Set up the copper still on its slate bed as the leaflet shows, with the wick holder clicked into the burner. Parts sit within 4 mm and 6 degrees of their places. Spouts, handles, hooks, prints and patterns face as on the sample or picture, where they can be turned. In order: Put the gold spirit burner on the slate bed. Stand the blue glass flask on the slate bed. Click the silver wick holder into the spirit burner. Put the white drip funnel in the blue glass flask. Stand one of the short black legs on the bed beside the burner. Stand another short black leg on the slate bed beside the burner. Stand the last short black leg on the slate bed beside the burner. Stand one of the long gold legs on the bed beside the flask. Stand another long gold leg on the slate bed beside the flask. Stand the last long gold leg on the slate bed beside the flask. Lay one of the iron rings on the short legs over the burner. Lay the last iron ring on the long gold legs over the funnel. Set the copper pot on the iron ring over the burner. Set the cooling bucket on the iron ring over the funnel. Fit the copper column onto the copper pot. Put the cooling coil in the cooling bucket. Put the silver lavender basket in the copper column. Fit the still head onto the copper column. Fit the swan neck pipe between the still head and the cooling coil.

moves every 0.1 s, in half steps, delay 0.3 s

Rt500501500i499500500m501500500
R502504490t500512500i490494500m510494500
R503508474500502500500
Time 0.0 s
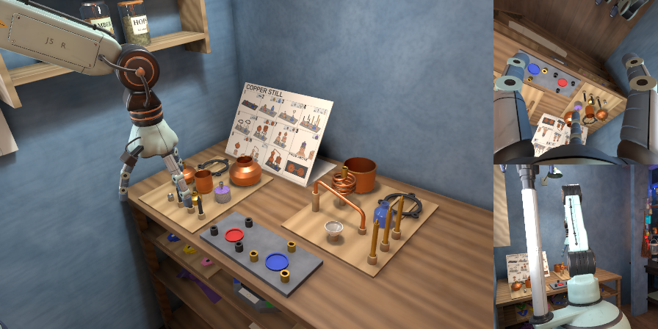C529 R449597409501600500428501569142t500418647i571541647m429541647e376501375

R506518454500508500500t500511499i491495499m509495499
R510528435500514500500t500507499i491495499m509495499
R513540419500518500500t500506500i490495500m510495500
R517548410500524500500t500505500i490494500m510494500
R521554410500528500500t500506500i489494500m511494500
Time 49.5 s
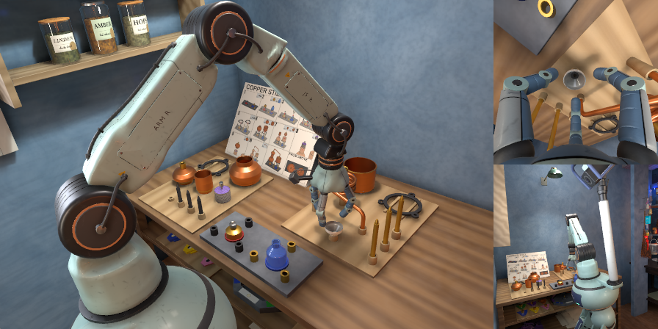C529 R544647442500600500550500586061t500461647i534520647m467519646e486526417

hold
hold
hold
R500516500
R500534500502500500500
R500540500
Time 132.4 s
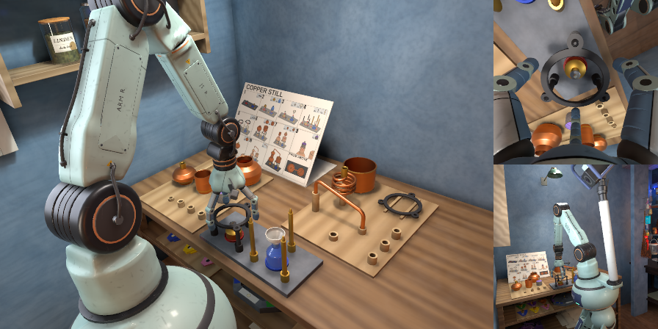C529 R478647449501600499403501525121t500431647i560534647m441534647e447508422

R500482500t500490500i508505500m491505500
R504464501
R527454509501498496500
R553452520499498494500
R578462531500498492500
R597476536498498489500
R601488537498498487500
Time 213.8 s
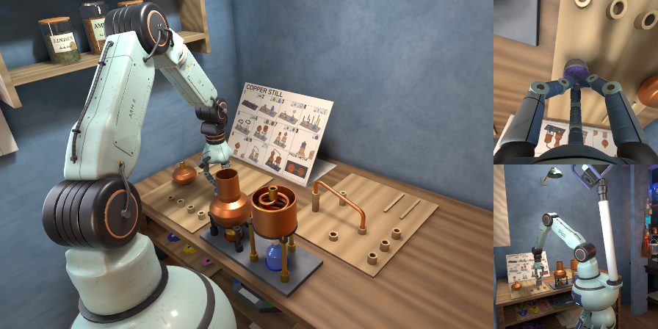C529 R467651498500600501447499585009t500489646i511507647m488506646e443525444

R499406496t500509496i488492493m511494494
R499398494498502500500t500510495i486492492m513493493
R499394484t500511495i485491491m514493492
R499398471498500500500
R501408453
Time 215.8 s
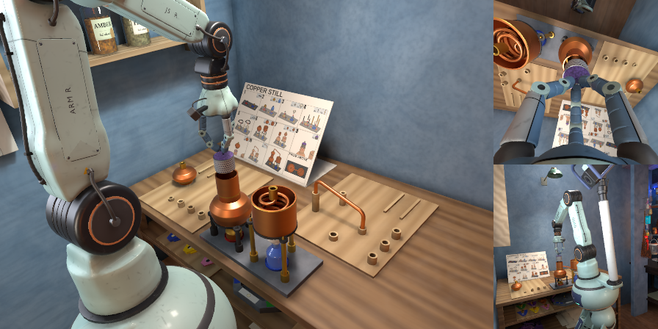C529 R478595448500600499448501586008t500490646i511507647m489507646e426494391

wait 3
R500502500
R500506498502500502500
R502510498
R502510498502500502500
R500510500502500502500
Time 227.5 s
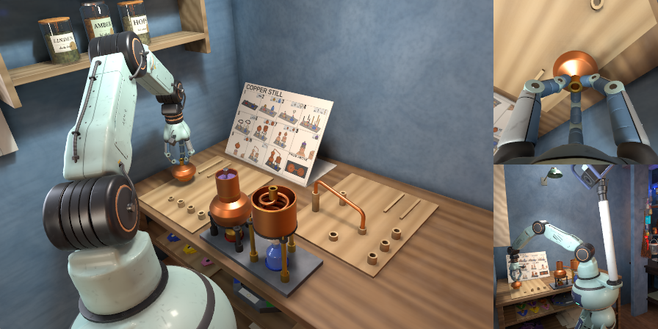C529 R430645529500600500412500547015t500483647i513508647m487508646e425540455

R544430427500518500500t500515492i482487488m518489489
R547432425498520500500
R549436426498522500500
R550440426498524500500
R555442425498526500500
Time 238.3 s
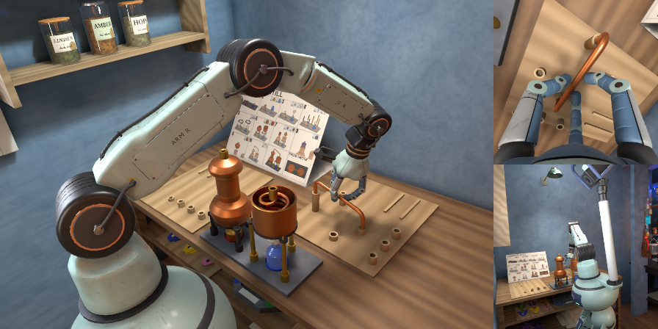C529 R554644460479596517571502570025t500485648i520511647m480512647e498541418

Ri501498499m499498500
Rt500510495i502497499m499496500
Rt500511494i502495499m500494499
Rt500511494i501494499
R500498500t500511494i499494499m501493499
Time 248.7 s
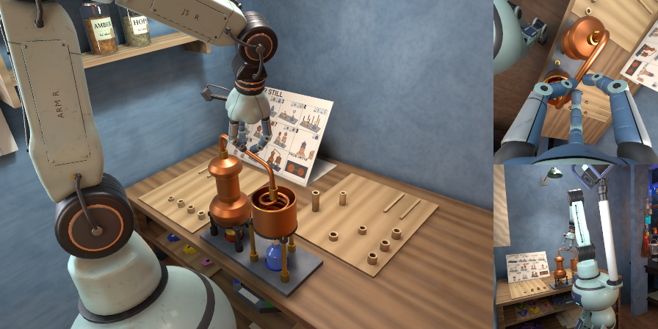C529 R493588432486596523571493570013t500495645i517511646m484510647e428493387

hold
hold
R500496500t500501500i500501500m501500500
R500480498t500500499i500501500m500501500
R503458494t500498499i502502500m498502500
R500438490t500483500i509505500m491506500
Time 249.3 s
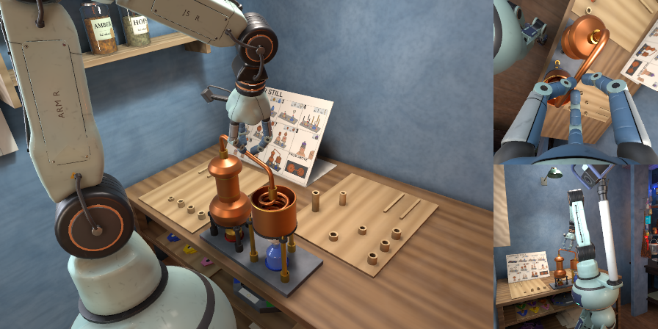C529 R493589432486596523571493570014t500493647i517509647m483509646e428493387

R484432477t500472501i519511500m481511500
R468434464t500474501i517509500
R452444452t500484500i509505500m491505500
R445452447m498501500
R448462452500498502500
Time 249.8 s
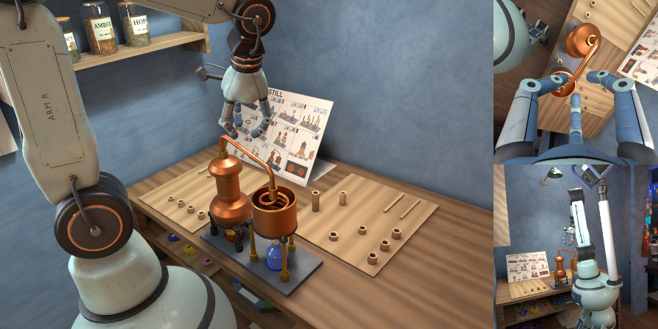C529 R491575428487596523571493570045t500473647i528516647m472516647e423493384

R457470459t500499500
R469478470
R477486479
R488492490
hold
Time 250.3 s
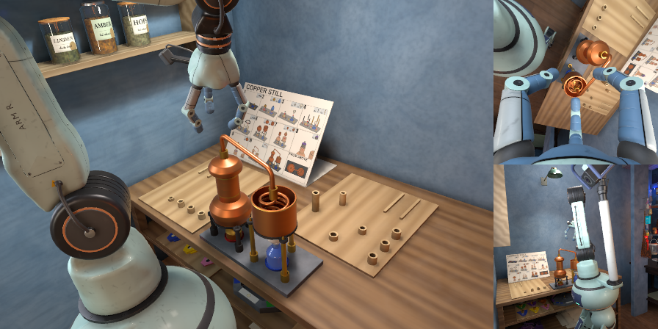C529 R478564416486596523570493571060t500462647i533519647m467519647e405495378

R502500500500500500500
hold
hold
hold
hold
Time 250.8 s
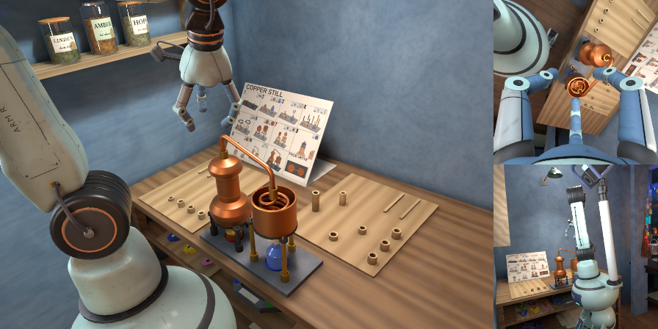C529 R476562414486596523570493571060t500462647i533519647m467519647e401497377

hold
hold
hold
hold
hold
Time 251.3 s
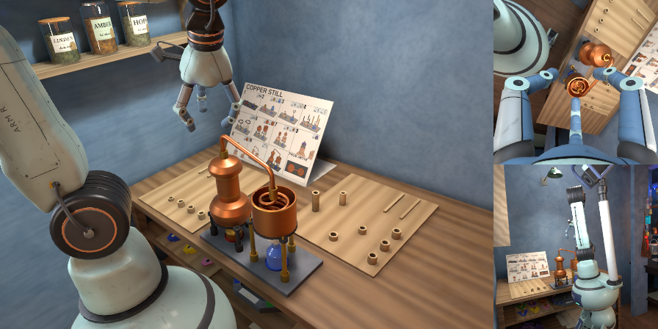C529 R476562414486596523570494571060t500462647i533519647m467519647e401496377

hold
hold
hold
hold
hold
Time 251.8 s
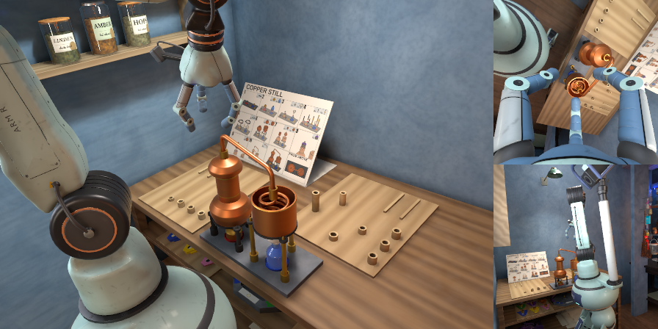C529 R476562414486596523570494571060t500462647i533519647m467519647e401496377

done
